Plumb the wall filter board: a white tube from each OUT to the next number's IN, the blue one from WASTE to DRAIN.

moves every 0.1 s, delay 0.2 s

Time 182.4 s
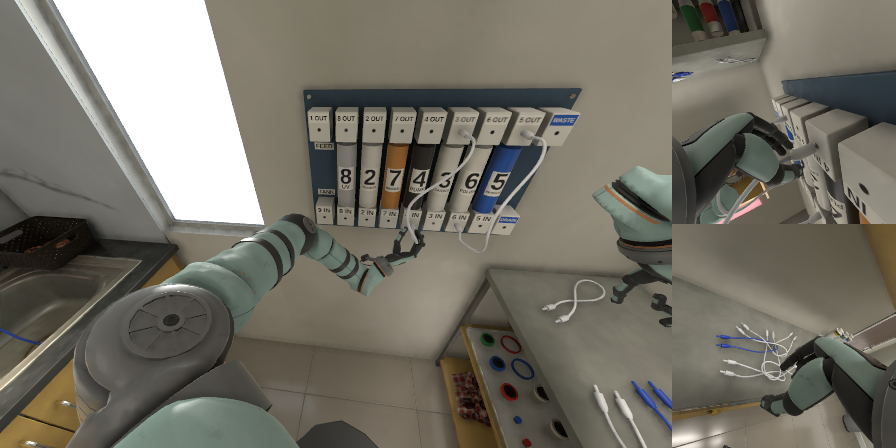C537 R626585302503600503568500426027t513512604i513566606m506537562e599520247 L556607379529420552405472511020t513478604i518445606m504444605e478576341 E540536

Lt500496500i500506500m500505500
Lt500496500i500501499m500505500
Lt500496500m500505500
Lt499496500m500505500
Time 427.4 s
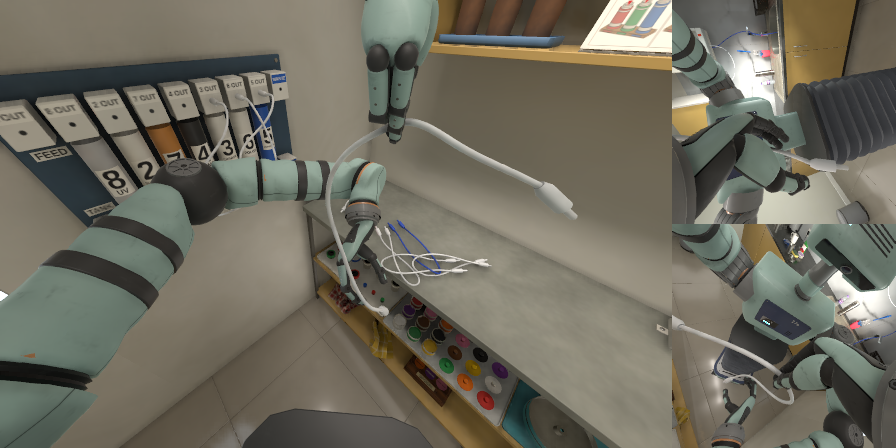C541 R516517303515596524463528411000t510539605i514544606m505538553e573488277 L517586304548565441575505566050t513492605i518430605m503430606e451543315 E504540

hold
hold
L497500497504497493500t500498500i500502500m500503500
L494502496507494486500i500501500m500501500
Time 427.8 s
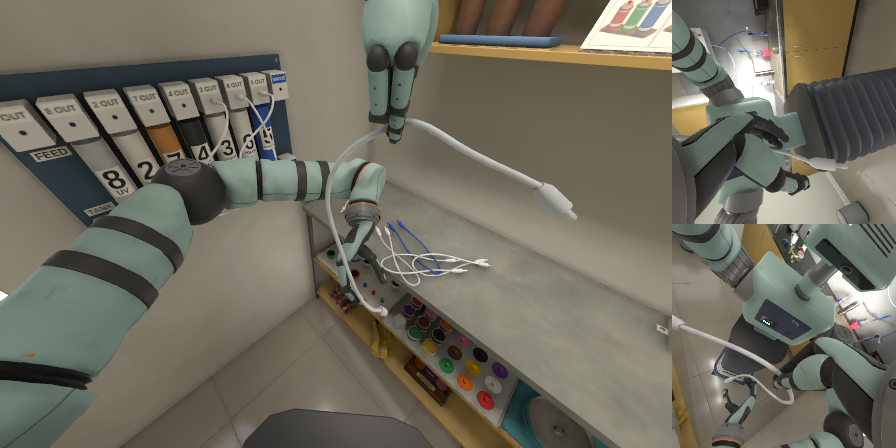C541 R516517303515596524463528411000t510539605i514544606m505538553e573488277 L517586304548565441575505566050t513492605i518430605m503430606e451543315 E504540

L491502495508494484500t500492500i500505500m500503500
L491502495508494484500t500496500i500504500m500503500
L492502495508494484500t500495499i500504499m500503499
L493502495508494484500t500500499i500501500m500501500
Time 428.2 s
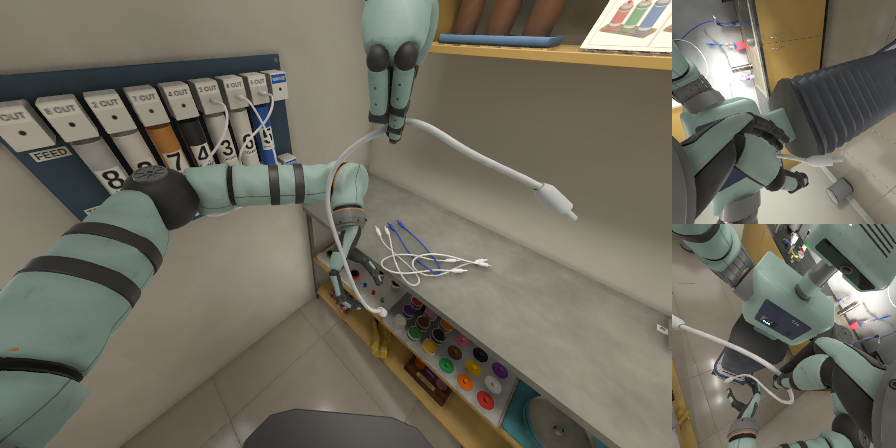C542 R516517303515596524463528411000t510539605i514544606m505538553e573488277 L515587303565559452568484571043t513488605i518433605m503432606e439546315 E504540

L494503496507494484500t500501500
L496503495507495486500t500499500i500502500m500503500
L501503495505496491500t500496500i500505500m500505500
L507504495502498495500m500505500
